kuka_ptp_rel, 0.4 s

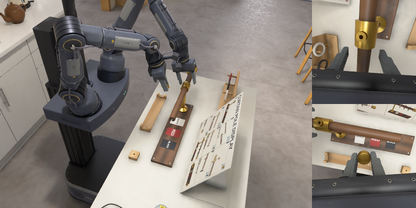R joints -19 19 18 107 -36 53 39, 435 -41 264, 33 10 -94, 26 -96 -1, 26. L joints -11 27 5 106 -39 41 -50, 499 141 173, 30 -2 -95, -95 0 -30, 64. Torso joints 579. Base. Camera 682 -939 1022, -22 69 -68, 94 33 3

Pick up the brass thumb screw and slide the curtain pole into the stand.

R: GRIP(0.3)
L: PTP_REL {A1 1.42, A2 -0.96, A3 -0.17, A4 0.98, A5 -0.06, A6 -1.40, A7 -1.22}
L: GRIP(61.2)
